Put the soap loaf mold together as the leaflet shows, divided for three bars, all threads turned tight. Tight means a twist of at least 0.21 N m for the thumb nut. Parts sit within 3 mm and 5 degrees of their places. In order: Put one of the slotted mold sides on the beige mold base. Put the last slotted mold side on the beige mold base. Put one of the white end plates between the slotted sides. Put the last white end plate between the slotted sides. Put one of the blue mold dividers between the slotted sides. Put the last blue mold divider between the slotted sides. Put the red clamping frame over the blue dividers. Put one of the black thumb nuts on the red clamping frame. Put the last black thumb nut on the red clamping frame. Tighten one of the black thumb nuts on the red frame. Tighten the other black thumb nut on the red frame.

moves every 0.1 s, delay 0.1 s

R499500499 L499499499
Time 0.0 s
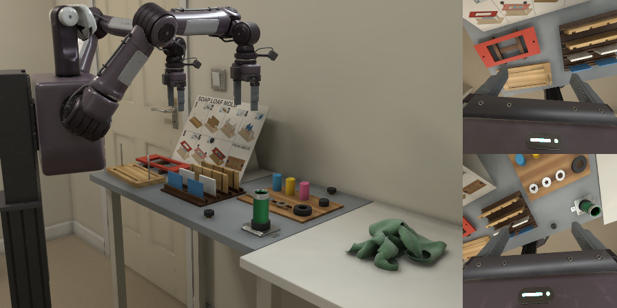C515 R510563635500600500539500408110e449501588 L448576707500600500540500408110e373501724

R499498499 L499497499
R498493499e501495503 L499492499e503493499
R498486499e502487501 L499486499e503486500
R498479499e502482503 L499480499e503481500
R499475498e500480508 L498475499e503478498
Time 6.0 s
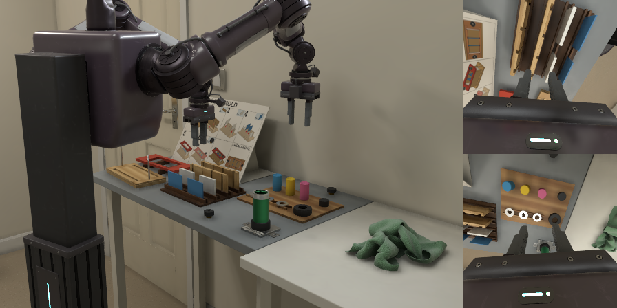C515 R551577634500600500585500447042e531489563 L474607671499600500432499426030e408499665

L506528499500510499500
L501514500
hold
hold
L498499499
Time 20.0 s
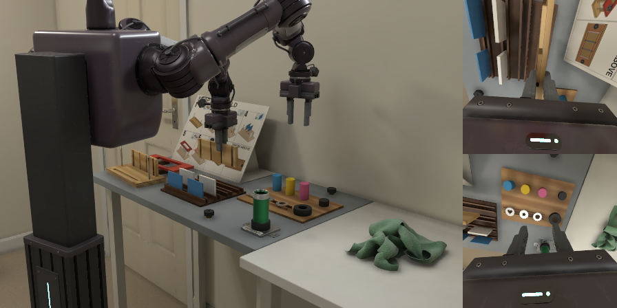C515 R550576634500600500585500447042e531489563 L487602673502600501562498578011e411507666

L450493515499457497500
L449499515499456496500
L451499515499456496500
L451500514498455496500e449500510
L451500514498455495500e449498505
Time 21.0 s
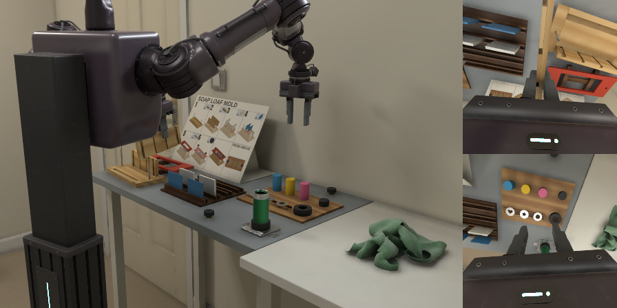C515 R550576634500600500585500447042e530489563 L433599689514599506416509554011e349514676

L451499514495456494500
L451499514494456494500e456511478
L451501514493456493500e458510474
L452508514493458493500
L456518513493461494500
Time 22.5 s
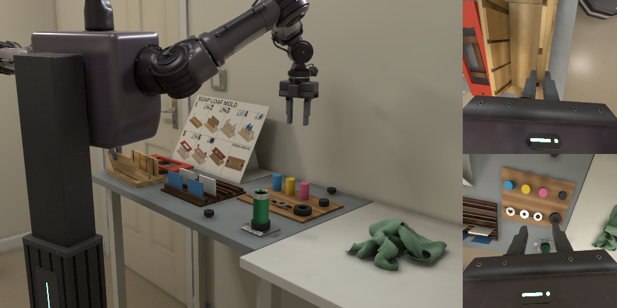C515 R550576634500600500585500447042e530489563 L395622701523597510424524440011e319528658

L502499499
L503499498
L502499498
hold
hold
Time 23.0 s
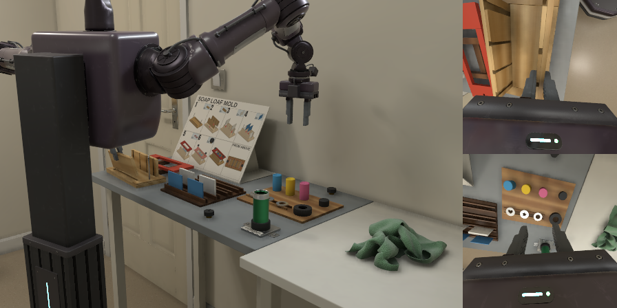C515 R550576634500600500585500447042e530489563 L396622701523597510424524440011e319528659

L499502501
L499504503500499500500
L499505502
L499504500
L498502500501500500500
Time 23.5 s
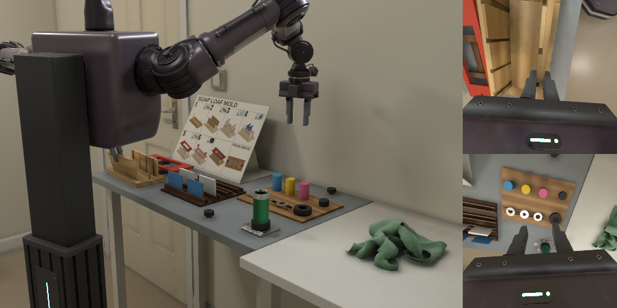C515 R550576634500600500585500447042e530489563 L395624702523597510424524439011e320528660

L498500502501500501500
L499501500502500502500
L500502499504500503500
L499502499502500504500
L498500499498500504500
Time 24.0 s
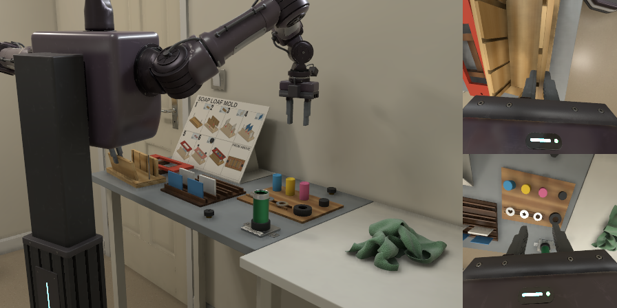C515 R550576634500600500585500447042e530489563 L395625702518597514423523440011e322528661

L500501501495500507500
L502502502492500511500
L503502502492499512500
L502501501494499510500
L501500500497500505500
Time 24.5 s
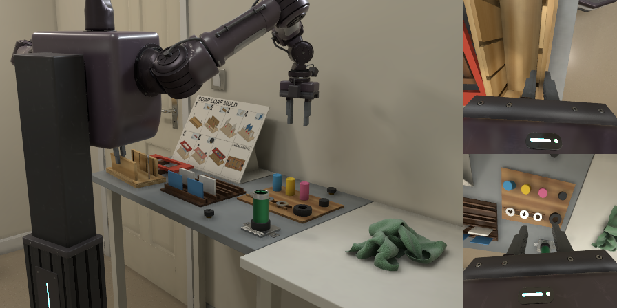C515 R550577634500600500585500447042e530489563 L397626703501600501421502438011e336526671

L499500499499500501500
hold
hold
L499500499500500501511
hold
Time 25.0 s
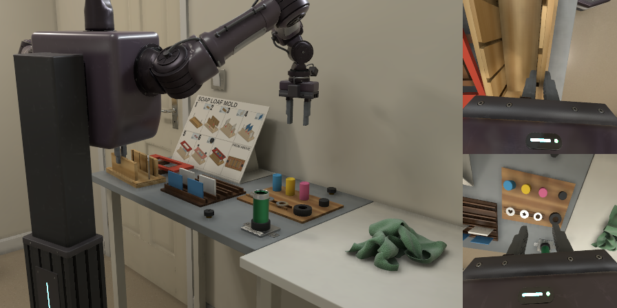C515 R550576634500600500585500447042e530489563 L397626703501600500421501439011e337526672

hold
hold
L500497499
L500486499
L501473498500500500504
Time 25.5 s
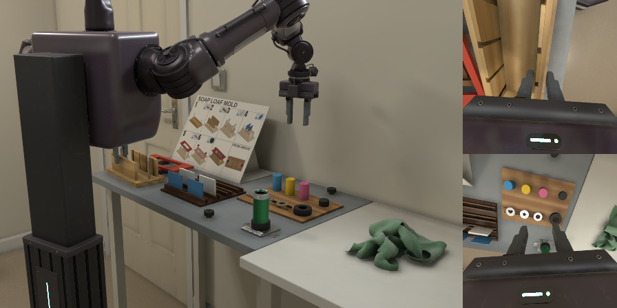C515 R550576634500600500585500447042e530489563 L396624704500600500421500439022e336526671

L508461494
L518456489500499500500e508481503
L534468480e523474509
L546485473499498500500e538478514
L552496471e544486515
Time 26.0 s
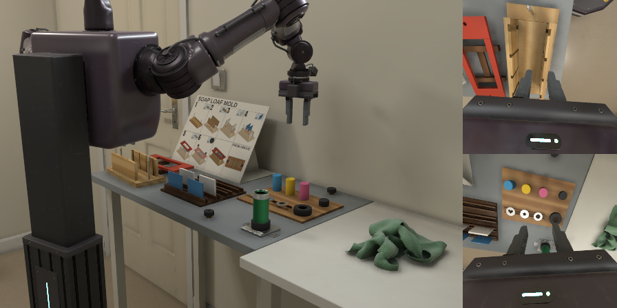C515 R550576634500600500585500447042e530489563 L410608696500600500422500437026e344516674

L553499470500498500500
L552500469500498500500e550495511
L551499469500498500500e555489506
L551499470e554494503
L551500471500498499500e552501500
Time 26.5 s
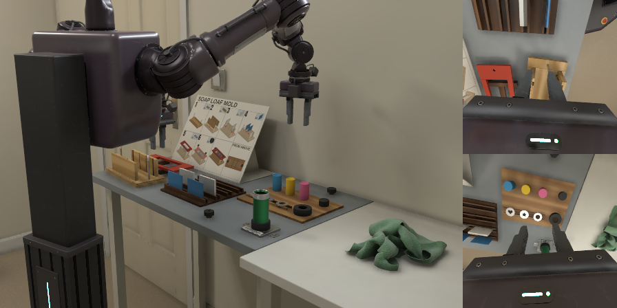C515 R550576634500600500585500447042e530489563 L440607680499600500424500435026e371511679

L550505471500498499500e552506497
L546510474e550509494
L531518482500499500500e538512494
L515522491
L503515497
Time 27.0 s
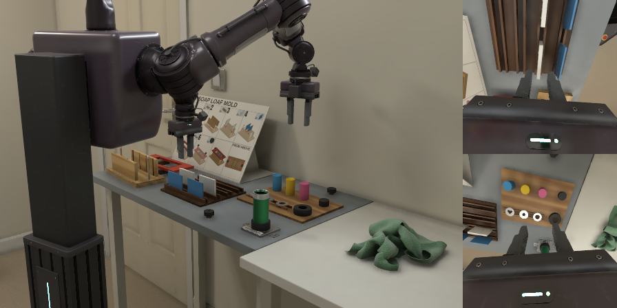C515 R551577634500600500585500447042e530489563 L461615669499600500426499433026e393516677

L498505500
hold
hold
hold
hold
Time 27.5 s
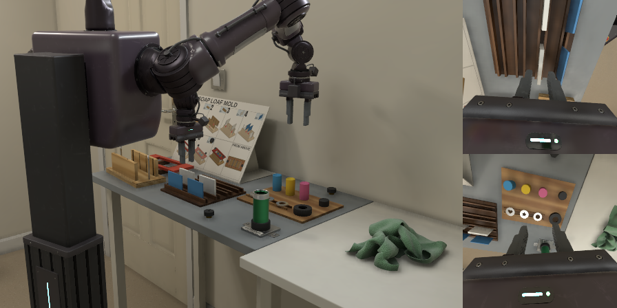C515 R550576634500600500585500447042e530489562 L461616669500600500426500433026e394517677

L498499500
L496499500
hold
hold
hold
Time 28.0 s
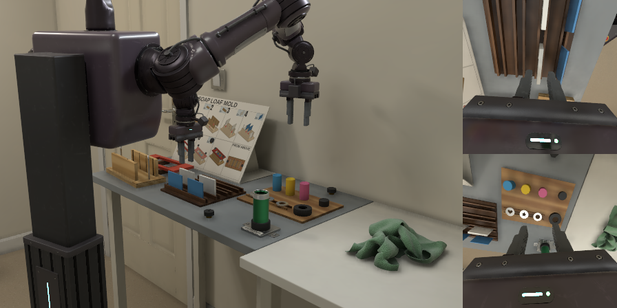C515 R550576634500600500585500447042e530489563 L460616669500600500426500433026e393517677

L500513499
L500527499
L499530499
L499525500500500499500
L498514499
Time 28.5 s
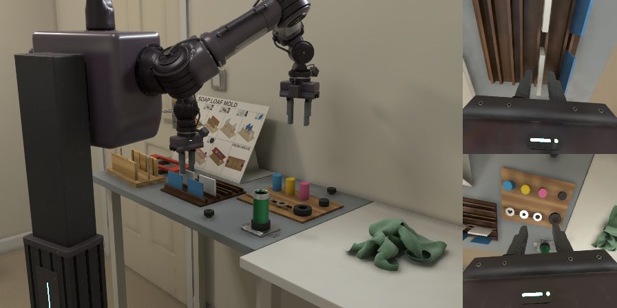C515 R550576634500600500585500447042e530489563 L461628669500600500426500433026e395524677

L498504499
hold
L499499499500500500474
L499499500
hold
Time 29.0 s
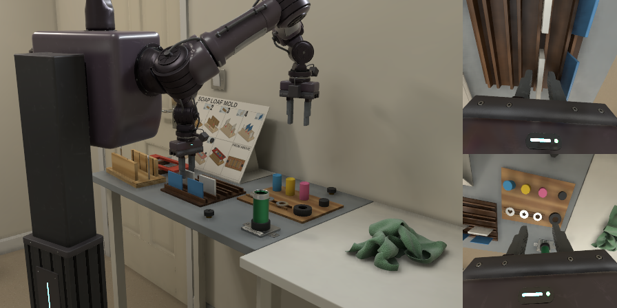C515 R550576634500600500585500447042e530489562 L461629669500600500426500433026e396525677

hold
hold
hold
hold
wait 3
L498485499
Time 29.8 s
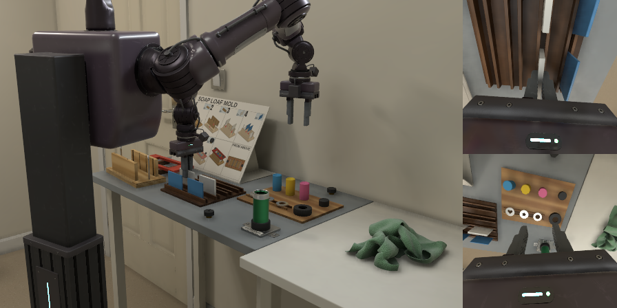C515 R550576634500600500585500447042e530489562 L461629669500600500426500433007e395525677

L498468499e496481500
L498452500500499500500e494472499
L495444502500496500500e488469499
L482449508500483499500e476469500
L468462515501468498500e461478503
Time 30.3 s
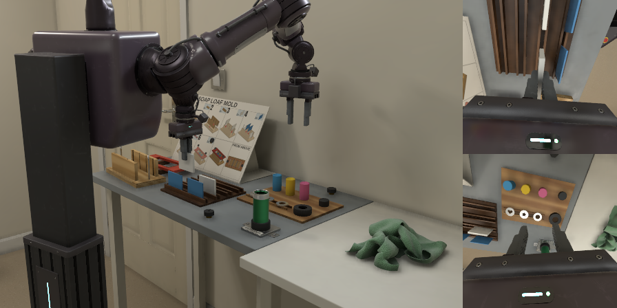C515 R550576634500600500585500447042e531489562 L459608670501600500430501428007e387510677

L459480520501459497500e456485502
L456494522500455496500e454495501
L456499521500454496500e451505501
L456501521500454496500e451511499
L457503521499455495500e452513495
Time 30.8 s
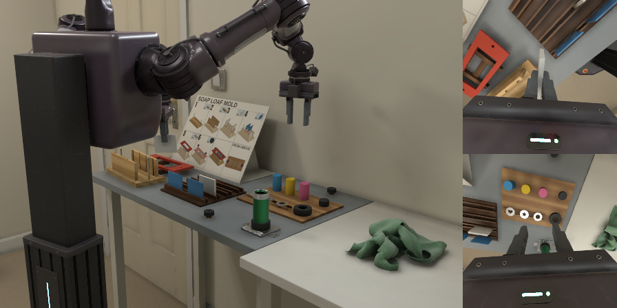C515 R550576634500600500585500447042e530489563 L437600681506600504504504400007e360509677

L458506520499457495500e455514492
L468513515499467496500
L480519509499479498500
L491513504500490499500
L498504501
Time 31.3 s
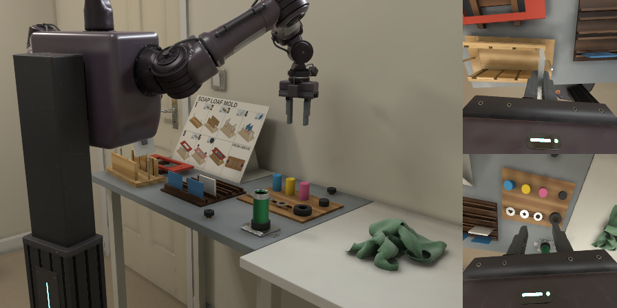C515 R550576634500600500585500447042e530489563 L420607689510599507561500421007e344515674

L500499498500500500500
hold
L499499499
L499502499500501500500
L499505498
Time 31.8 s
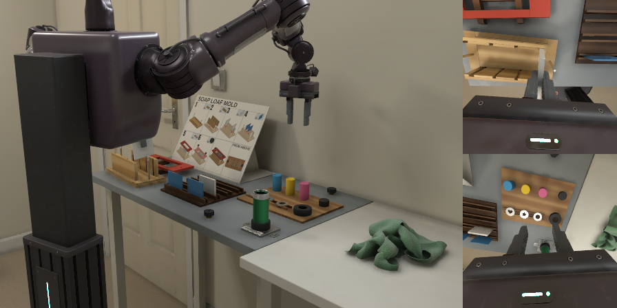C515 R550576634500600500585500447042e530489563 L420607689510599507561500421007e343516674

L500506499
L500506499
L498503498
L497501497499501501500
L498501498498501503500
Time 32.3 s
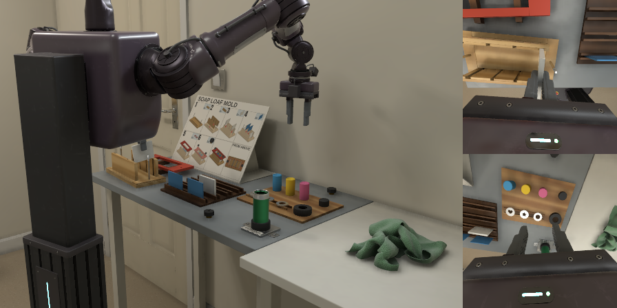C515 R550576634500600500585500447042e530489563 L419610689510599507561500421007e344517674

L501502500497500505500
L502503500496500506500
L502503500497500505500
L501502500
hold
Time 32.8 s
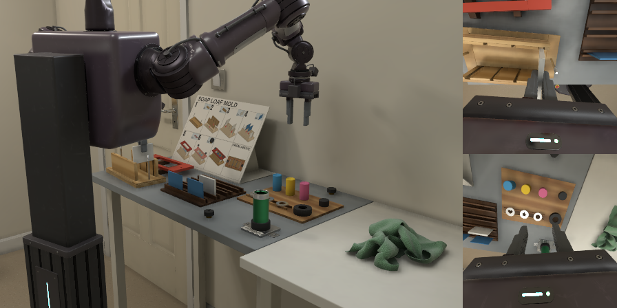C515 R550577634500600500585500447042e530489563 L420612689501600501560500420007e351516677

L498499498499500500500
hold
L500499499500500500500
hold
L500502500
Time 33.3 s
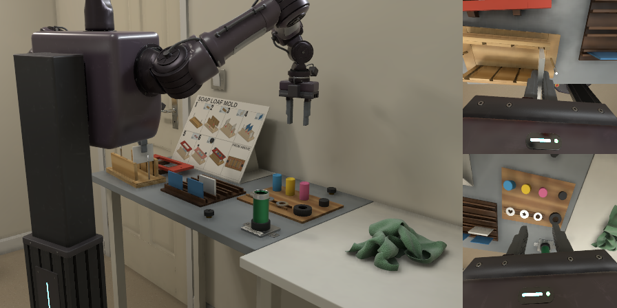C515 R550576634500600500585500447042e530489563 L420612689501600500561500420007e351516677

L500512500500500501500
L500523500499500501500
L500528500e512508504
L499527499
L499518499
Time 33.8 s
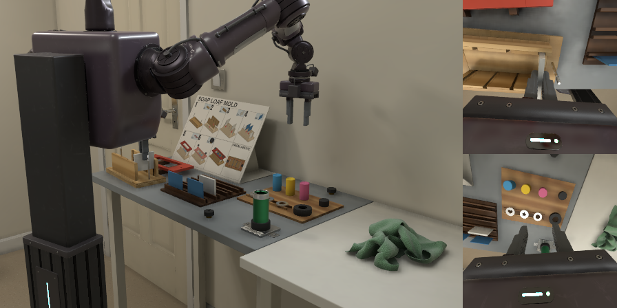C515 R550576634500600500585500447042e530489563 L420623690500600499560500420007e356520678

L499509499
L499503499
hold
hold
hold
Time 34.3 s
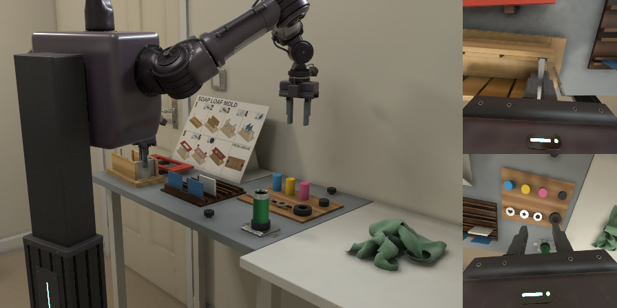C515 R550576634500600500585500447042e530489563 L420626689500600500561500420007e356521678

L499500499500500500511
hold
hold
hold
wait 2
L500496499
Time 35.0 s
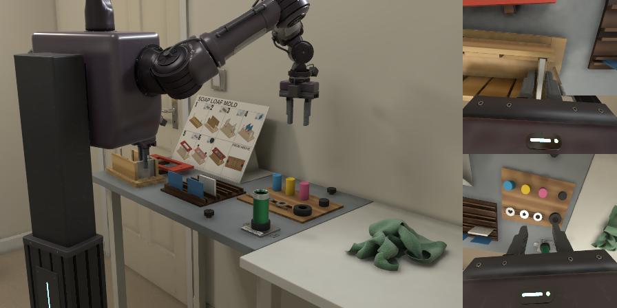C515 R550576634500600500585500447042e530489563 L420627689500600500561500420018e356521678

L500484499
L500470499
L500457499500501500500
L506453494500505500508
L521462483500516500500e518479500
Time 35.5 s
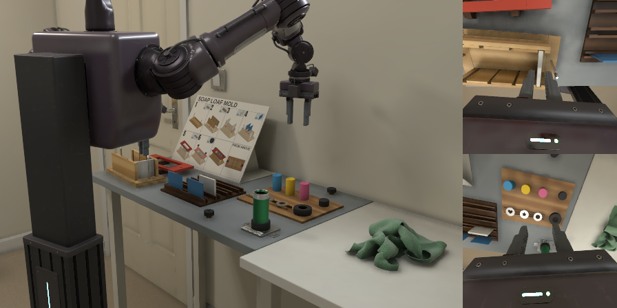C515 R550576634500600500585500447042e530489563 L422610689501600500558500418018e353515677

L536477473500526501500
L544490467500532501500
L547497465500534500500
L547500465500535500500e552494499
L546500465500535500500e553493495
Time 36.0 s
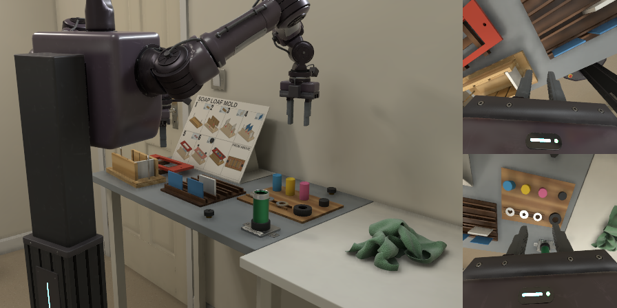C515 R550576634500600500585500447042e530489563 L445604672499600500502500400026e376509678

L546499465499534499500e553495490
L545499465499534499500
L545499466500535499500
L544504467500533499500
L537516472500528500500
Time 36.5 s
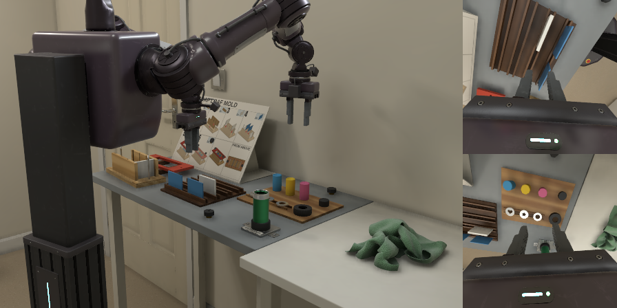C515 R550576634500600500585500447042e530489563 L471604654500600499440499420026e404507670

L527526479500521500500e536511482
L512527489500511499500
L502521498
L497511501
hold
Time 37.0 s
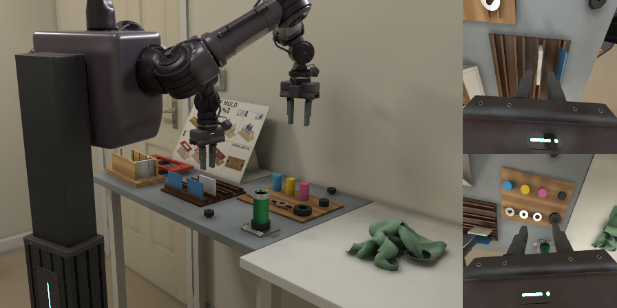C515 R550576634500600500585500447042e530489563 L479616648500600499426499433026e415512666

hold
hold
L500514500
L500527501
L499530501
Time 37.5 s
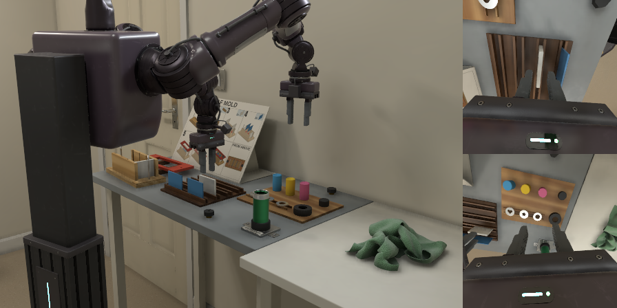C515 R550576634500600500585500447042e530489563 L479622648500600499426499433026e416516665

L498525501
L498515500
L498504499
hold
L498499499501500500474
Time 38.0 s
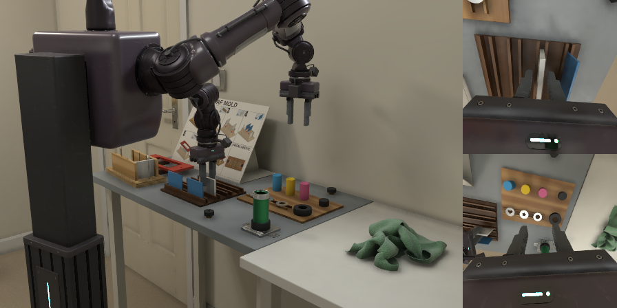C515 R550576634500600500585500447042e530489563 L479630648500600500426499433026e417521665

L499499500
hold
hold
hold
hold
